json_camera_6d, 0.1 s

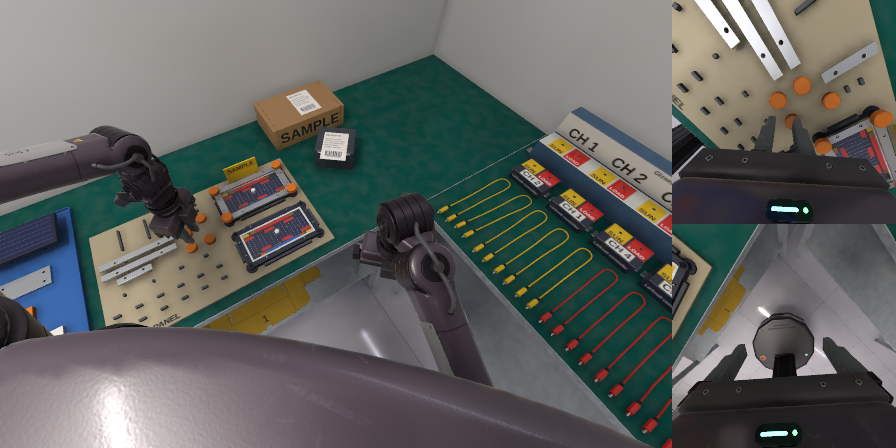R 103 102 617, 0 53 85, 98 18 -11, 110. L -366 24 746, 0 52 85, 11 -85 52, 24. Camera 721, 0 -52 -85
{"right": {"position": [0.103, 0.102, 0.617], "rotation": [0.214, -0.831, 0.513, 0.977, 0.182, -0.112], "gripper": 0.110}, "left": {"position": [-0.366, 0.024, 0.746], "rotation": [-0.994, -0.093, 0.054, 0.107, -0.847, 0.520], "gripper": 0.024}}

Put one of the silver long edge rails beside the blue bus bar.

{"right": {"position": [0.102, 0.102, 0.617], "rotation": [0.215, -0.831, 0.513, 0.977, 0.183, -0.113], "gripper": 0.110}, "left": {"position": [-0.422, 0.032, 0.742], "rotation": [-0.991, 0.116, -0.073, -0.137, -0.844, 0.519], "gripper": 0.024}}
